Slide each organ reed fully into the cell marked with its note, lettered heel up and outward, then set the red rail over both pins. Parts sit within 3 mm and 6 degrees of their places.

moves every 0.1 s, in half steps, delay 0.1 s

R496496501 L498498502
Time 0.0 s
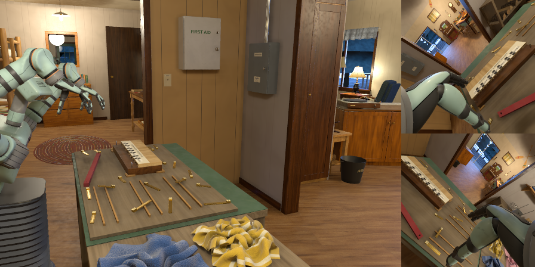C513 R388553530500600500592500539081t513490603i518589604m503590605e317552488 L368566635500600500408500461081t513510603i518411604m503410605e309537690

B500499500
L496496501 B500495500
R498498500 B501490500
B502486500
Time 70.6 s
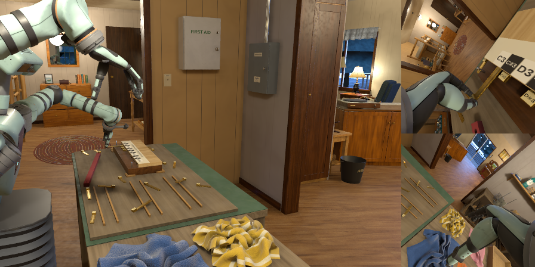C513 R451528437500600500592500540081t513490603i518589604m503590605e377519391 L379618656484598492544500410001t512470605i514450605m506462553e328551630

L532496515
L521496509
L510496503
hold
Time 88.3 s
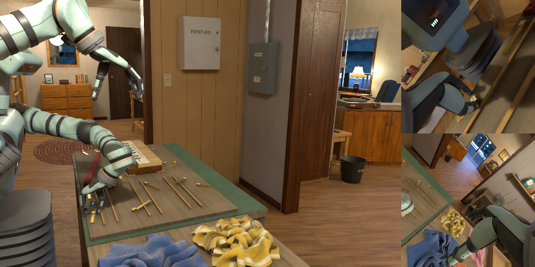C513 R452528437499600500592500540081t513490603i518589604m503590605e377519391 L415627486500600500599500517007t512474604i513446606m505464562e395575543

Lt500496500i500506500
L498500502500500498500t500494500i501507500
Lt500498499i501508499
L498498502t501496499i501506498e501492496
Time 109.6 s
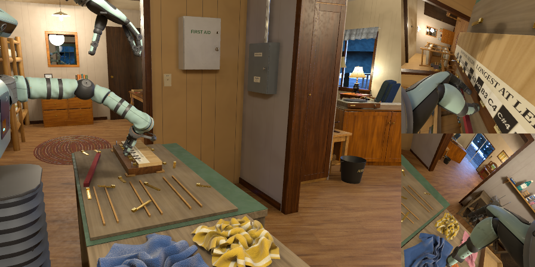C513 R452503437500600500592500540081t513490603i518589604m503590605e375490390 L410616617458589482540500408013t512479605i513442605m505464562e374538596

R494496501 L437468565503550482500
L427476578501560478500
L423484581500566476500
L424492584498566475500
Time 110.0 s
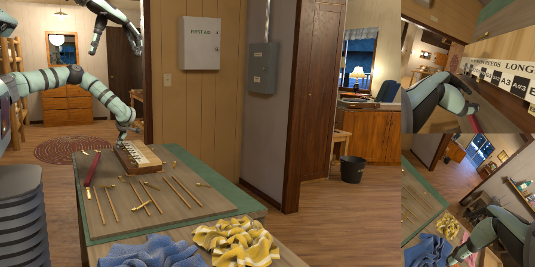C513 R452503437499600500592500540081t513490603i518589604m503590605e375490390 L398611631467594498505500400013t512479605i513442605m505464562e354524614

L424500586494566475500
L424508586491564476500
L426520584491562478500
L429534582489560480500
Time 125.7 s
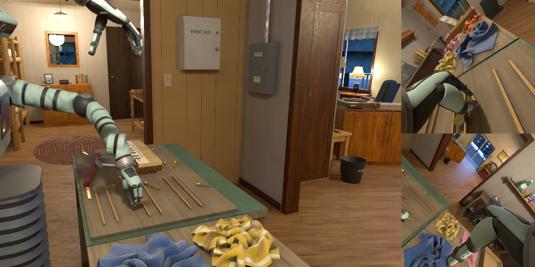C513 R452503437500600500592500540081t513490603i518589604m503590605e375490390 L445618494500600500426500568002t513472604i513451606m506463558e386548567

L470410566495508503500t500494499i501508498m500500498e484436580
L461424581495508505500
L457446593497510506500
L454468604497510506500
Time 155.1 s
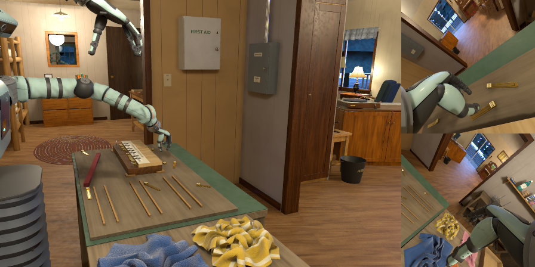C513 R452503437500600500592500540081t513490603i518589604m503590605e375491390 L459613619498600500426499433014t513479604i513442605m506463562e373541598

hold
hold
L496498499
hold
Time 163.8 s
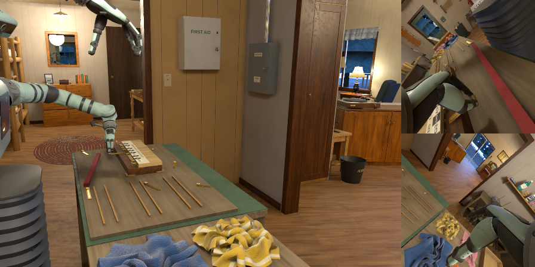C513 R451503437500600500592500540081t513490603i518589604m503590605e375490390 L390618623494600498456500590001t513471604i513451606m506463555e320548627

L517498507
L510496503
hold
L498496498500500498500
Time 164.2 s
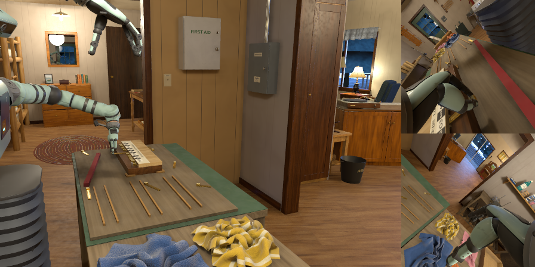C513 R452503437500600500592500540081t513490603i518589604m503590605e375490390 L393618624494600497456500590001t513471604i513451606m506463555e323550627

hold
L498498500
L500498500
L513498506
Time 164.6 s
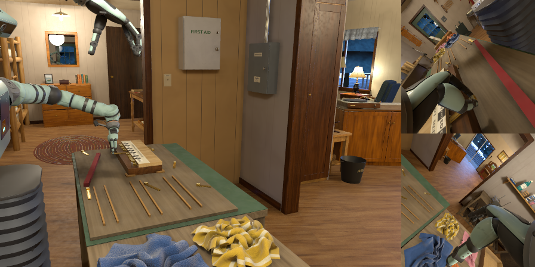C513 R451503437500600500592500540081t513490603i518589604m503590605e375490390 L393618624495600497456500590001t513471604i513451606m506463555e323550627

L528496512e534522491
L540498518e545532485
L542498519e551530482
L532496513e543522482
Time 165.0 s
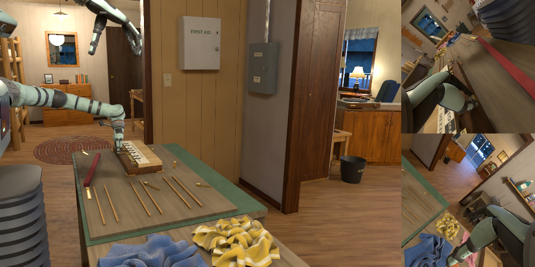C513 R451503437500600500592500540081t513490603i518589604m503590605e375491390 L400618627495600497456501590001t513471604i513451606m506463555e329554625

L521496507e530514486
L508498503
hold
L498496500
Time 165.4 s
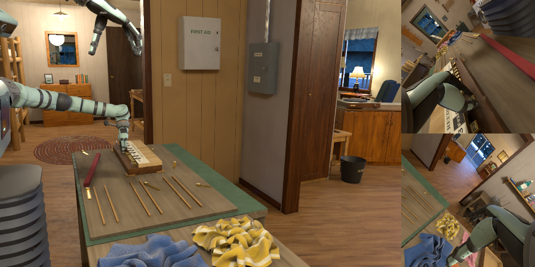C513 R451503437500600500592500540081t513490603i518589604m503590605e375490390 L404618629495600497456500590001t513471604i513451606m506463555e336557622

hold
Lt501495499i501505499
L500496500t500498500i500502500
L500496500t500501500i500499500
L500498500t500501500
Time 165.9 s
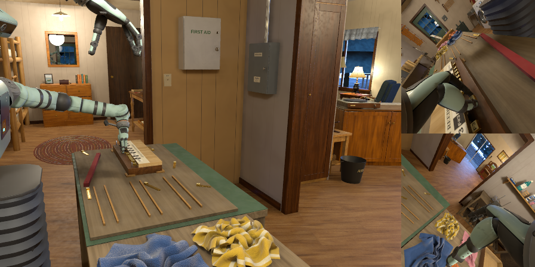C513 R451503437500600500592500540081t513490603i518589604m503590605e375490390 L405618629495600497456500590002t513471605i513450606m506463555e336557622

Lt500502499i500498499
Lt500502500i500498500
L496496497t500506500i499493500m500500501
L487496494t500506500m500501503e487508504
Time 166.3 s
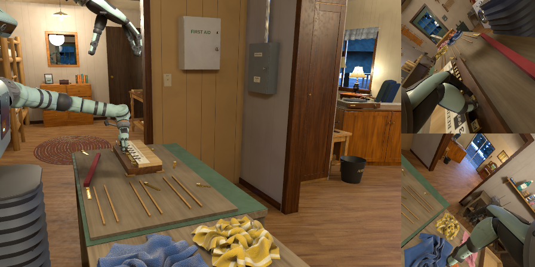C513 R451503437500600500592500540081t513490603i518589604m503590605e375490390 L405618629495600497456500590005t513474604i513448606m506463555e336557622

L479496489m500502504e473510506
L478496483i500498499m500502504
L483496477m500501503
L496496475
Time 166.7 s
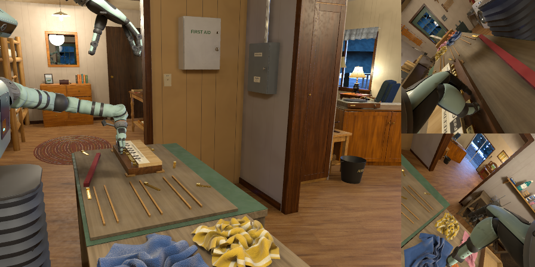C513 R451503437500600500592500540081t513490603i518589604m503590605e375490390 L402618627495600498456500590012t513479604i512443606m506465559e331558623

L511496479
L523498493m500499501
L527498506
L521496507m500499501
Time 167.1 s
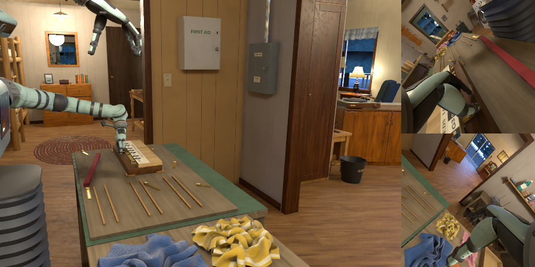C513 R451503437500600500592500540081t513490603i518589604m503590605e375490390 L404618624495600498456500590013t513479604i513442605m506465560e332559623

L513496506t499500500m500499501
hold
L498496498500500500500m500499501
L495488493500502500500
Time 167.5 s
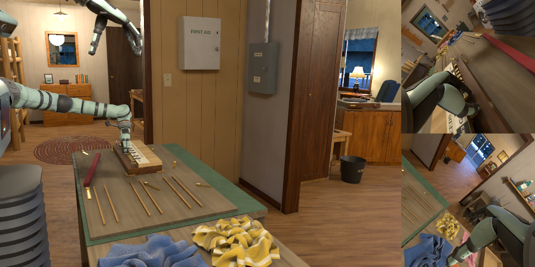C513 R451503437500600500592500540081t513490603i518589604m503590605e375490390 L407618625495600497456500590013t513479604i513442605m506464561e337559621

L491480482500506500500
L484472457500520500500
L480468430500534502500
L478472404500546502500
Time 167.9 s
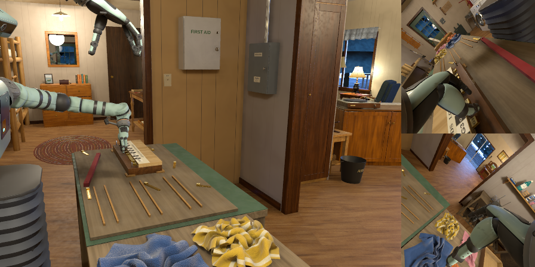C513 R451503437500600500592500540081t513490603i518589604m503590605e375490390 L406615621495600498463500593014t512479604i513442605m506463562e334557622

L475478383500554502500
L475484375497558504500
L475488375497560504500e536498487
L475492375499562504500
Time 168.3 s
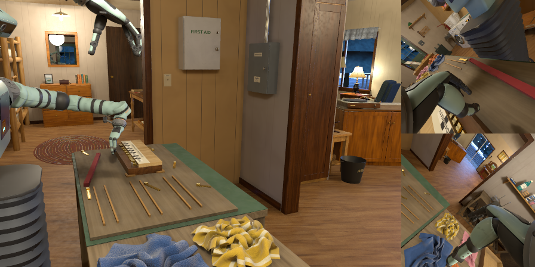C513 R451503437500600500592500540081t513490603i518589604m503590605e375490390 L401610597493600501500499600014t512479604i513442605m506463562e336556622

L475494375499562504500
L475496375500560502500
L475500375500560502500
L474508377499560504500
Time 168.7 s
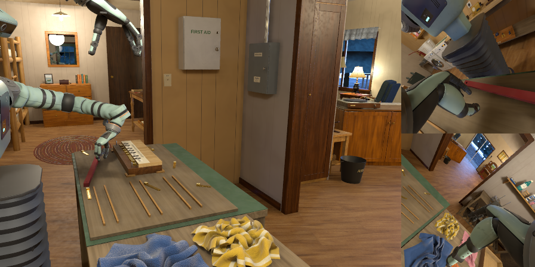C513 R452503437500600500592500540081t513490603i518589604m503590605e375490390 L396610570492600505545499589014t512479604i513442605m506463562e347558617

L474514379500558502500
L473526385500556502500
L476536391502554502500
L479536410500544500500
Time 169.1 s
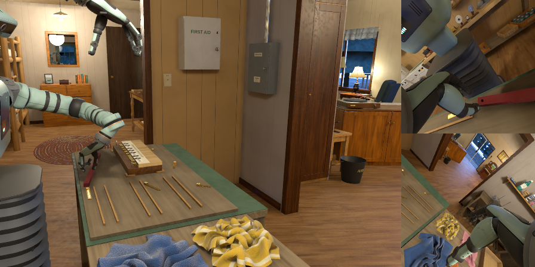C513 R452503437500600500592500540081t513490603i518589604m503590605e375490390 L390615541493599510582500557014t512479604i513442605m506463562e368564597

L484528433500532500500
L489516466500518500500
hold
L496498501
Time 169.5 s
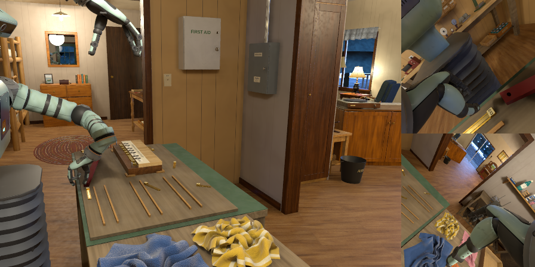C513 R452503436500600500592500540081t513490603i518589604m503590605e375490390 L388620529495599512592500539014t512479604i513442605m506463562e372567588

L498496502
hold
hold
L508504513t500499500
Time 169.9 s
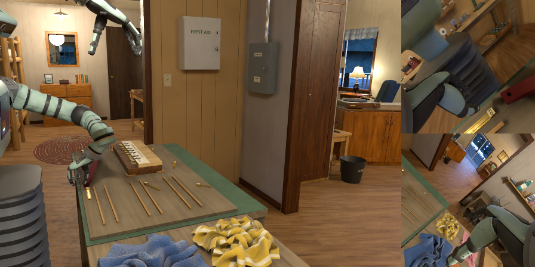C513 R452503437500600500592500540081t513490603i518589604m503590605e375490390 L388620529495599512592500539014t512479604i513442605m506463562e372567588

L520510527t501495499i501504499m500500499
L522516530t500498500i500501500m499500500
L518520525t500498500i500501500
L510520516t500496500i500503500m500500498
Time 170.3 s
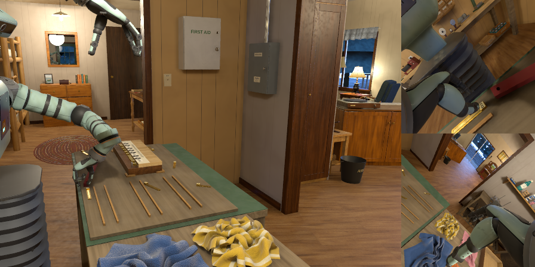C513 R452503437500600500592500540081t513490603i518589604m503590605e375490390 L391623533495599511592500539010t513476604i513444605m505463562e372568589

L501516506t500500501i500500501m500500501
Lt500499500i500501500m500500501
L496500499t500503500
hold
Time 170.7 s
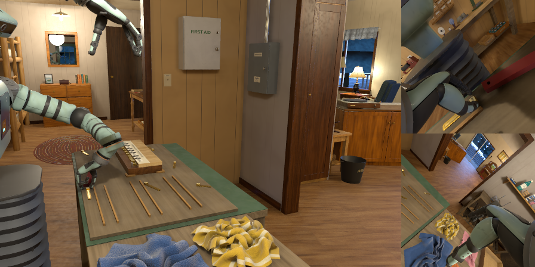C513 R452503437500600500592500540081t513490603i518589604m503590605e375490390 L393627535495599512592500539008t513475604i513444605m505463562e371570589

hold
hold
Lt500502501
Lt500503501
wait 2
L499500504t500496500i500503500
L499502504498500498500
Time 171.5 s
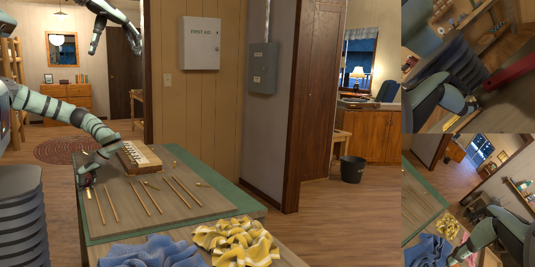C513 R452503437500600500592500540081t513490603i518589604m503590605e375490390 L393627535495599512592500539009t513476604i513445605m505463562e371570589

L498502502t500496500
L498500502500500500500t500496500i500503500
Lt500496500i500503500
L496498499t500496500i500503500
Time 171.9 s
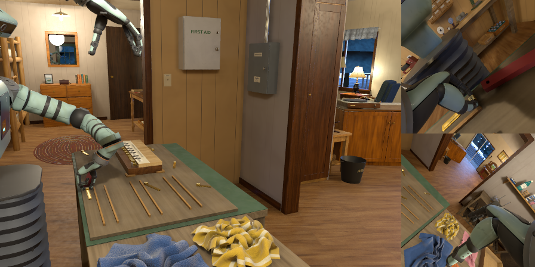C513 R452503437500600500592500540081t513490603i518589604m503590605e375490390 L393627535496599511592500539004t513472604i513448605m505463562e370570589

Lt500499500i499500500
Lt500495498i500504499m500500499
Lt500491497i501507498m500500497
L498496502
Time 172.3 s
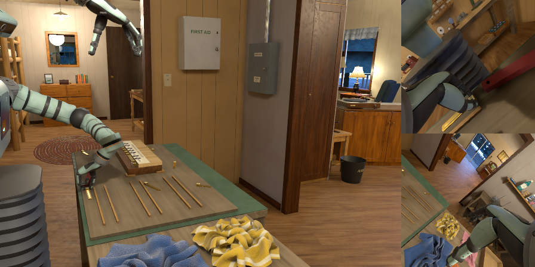C513 R452503437500600500592500540081t513490603i518589604m503590605e375490390 L393627535496599511592500539003t513472605i513449605m505463562e371570589

L498484502t500491498i501508498m500500497
L497468506500496500500m500500497
L497446518500488500500
L499430530500478500500t501492497m500500497
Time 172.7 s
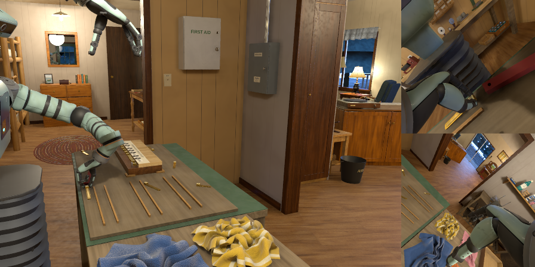C513 R452503437500600500592500540081t513490603i518589604m503590605e375490390 L393624535495599511592500540001t512470605i513450605m505463559e371568590

L500430551500464500500
L502440569498452500500
L501462583498442502500m500500498
L501484589500436502500
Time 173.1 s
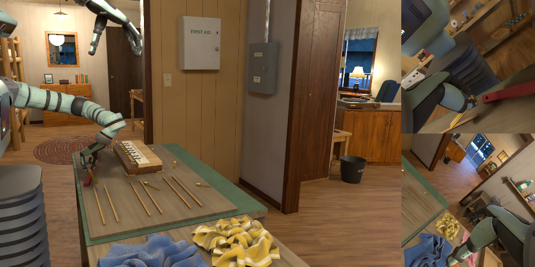C513 R452503437500600500592500540081t513490603i518589604m503590605e375490390 L394610546493599509578499562001t512470604i513450605m505463556e365558603

L502502591500436502500
L503514587500438500500m500500498
L501518573500446500500
L499518557500460500500
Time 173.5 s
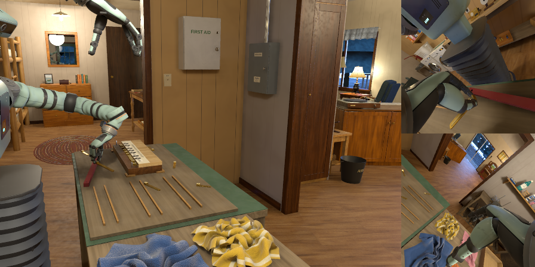C513 R452503437500600500592500540081t513490603i518589604m503590605e375491390 L394610565489599504540501592001t512470604i513450605m505463554e348557617

L499510530502478500500
L499502508
hold
hold
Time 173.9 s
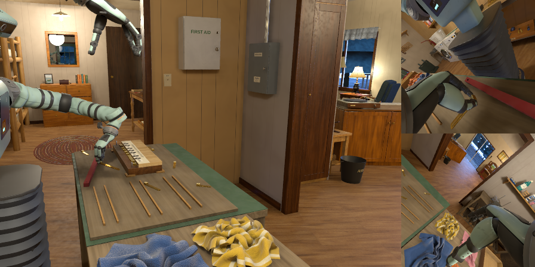C513 R451503437500600500592500540081t513490603i518589604m503590605e375490390 L394613573488599502521500598001t512470604i513450605m505463553e341558620

hold
hold
hold
hold
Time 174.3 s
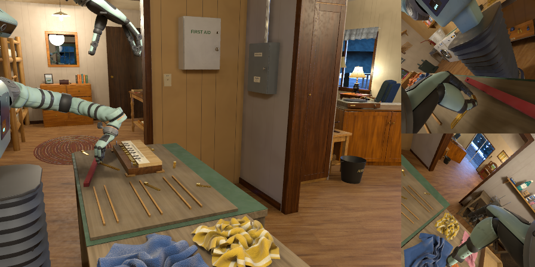C513 R452503437500600500592500540081t513490603i518589604m503590605e375490390 L394613572488599503522500598001t512470604i513450605m505463553e341558620

hold
B500504500
B500514500
B499527500
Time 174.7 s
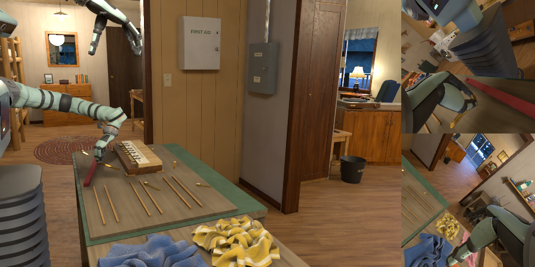C513 R452503437499600500592500540081t513490603i518589604m503590605e375490391 L394613573488599503522500598001t512470604i513450605m505463553e341558620

B499540501
B499550501
L493500509 B498557501
B498559501
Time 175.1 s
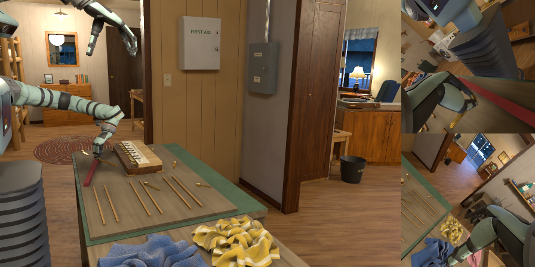C513 R443503455500600500592500540081t513490603i518589604m503590605e365490412 L386613591488599503521500598001t512470604i513450605m505463553e330558641

B499557501
B499552501
B499542501
B499530501
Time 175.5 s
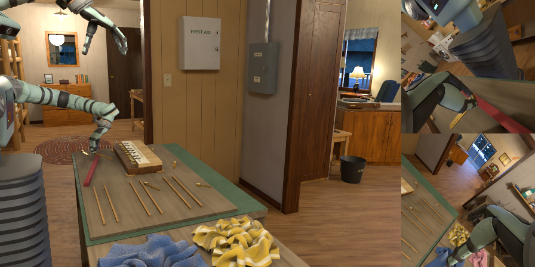C513 R433503478500600500591500541081t513490603i518589604m503590605e356490432 L375613613488599502521500598001t512470604i513450605m505463553e321558661

B499517500
hold
hold
hold
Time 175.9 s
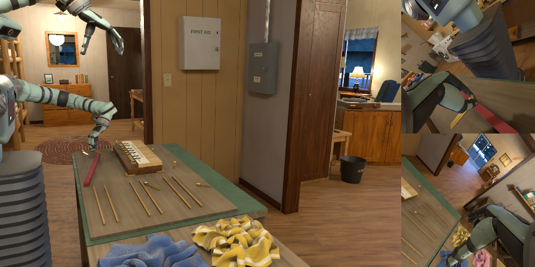C513 R430503484500600500591500541081t513490603i518589604m503590605e354491435 L372613619488599502521500598001t512470604i513450605m505463553e319558665

hold
hold
hold
hold
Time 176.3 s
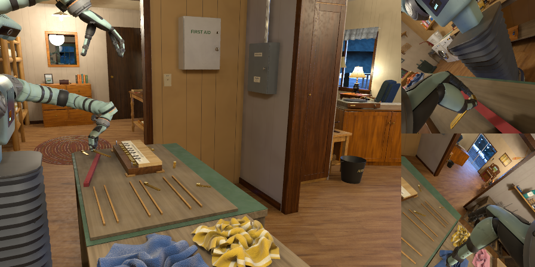C513 R431503482499600500591500541081t513490603i518589604m503590605e354490435 L373613618488599503521500598001t512470604i513450605m505463553e319558665

hold
Lt502493498i502508497m500499499
hold
L498486510500492500500
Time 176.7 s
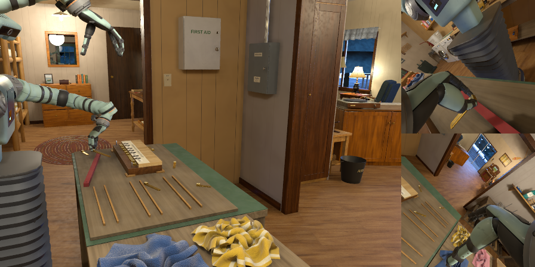C513 R430503483500600500591500541081t513490603i518589604m503590605e354490436 L372613618488599503521500598001t513470604i514450605m505462553e319558665

L502468529500480502500
L504460551499464504500
L507464574499448504500
L507484584499442504500
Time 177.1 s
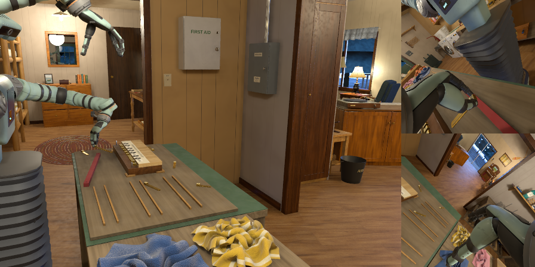C513 R430503483500600500591500541081t513490603i518589604m503590605e354490435 L374607626486599500501500600001t513470604i514450605m505462552e312553669

L508512582499442506500
L502536563499454504500
L496548538502472502500
L493546517502486500500
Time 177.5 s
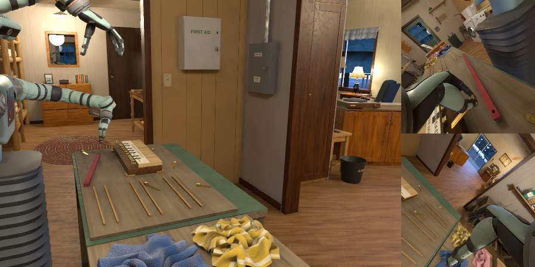C513 R430503483500600500591500541081t513490603i518589604m503590605e354490435 L375610640483598493466501594001t513470604i514450605m505462552e306553670

L494536501500494500500
L494520497
L496506497
hold
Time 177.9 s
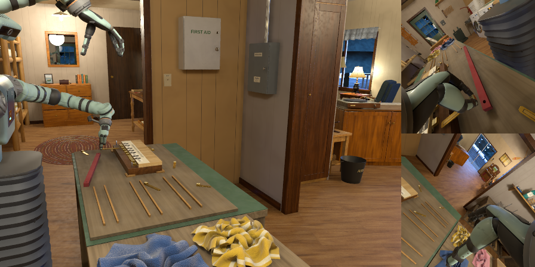C513 R430503483500600500591500541081t513490603i518589604m503590605e354490435 L374618642483598492459500591001t513470604i514450605m505462552e304557670

hold
L504496503
L509496507500496500500
L515498510
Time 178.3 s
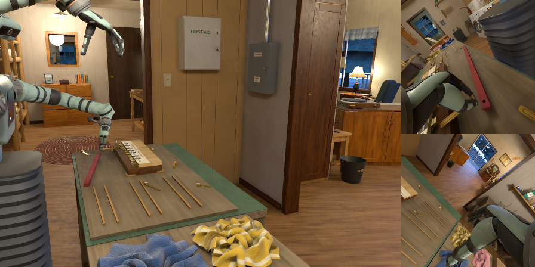C513 R430503483500600500591500541081t513490603i518589604m503590605e354490436 L374618643483598493459500591001t513470604i514450605m505462552e305557670

L517498511
L519496509
L517496507
L510496503502498498500
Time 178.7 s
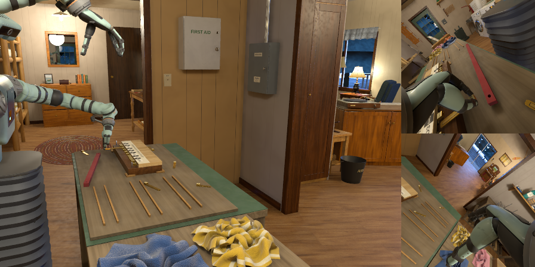C513 R430503483500600500591500541081t513490603i518589604m503590605e354490436 L378618645483598492458500591001t513470604i514450605m505462552e308558669

hold
hold
hold
L511498506
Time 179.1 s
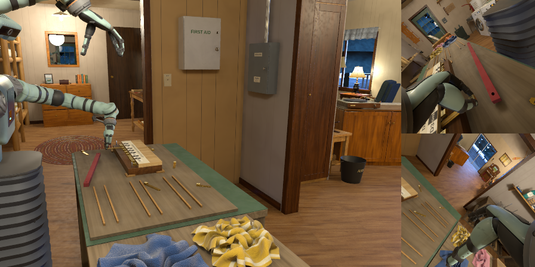C513 R430503483500600500591500541081t513490603i518589604m503590605e354490435 L380618646484598493457500590001t513470604i514450605m505462552e309558669

L526498512
L536498516
L540498516500500500500
L538498516
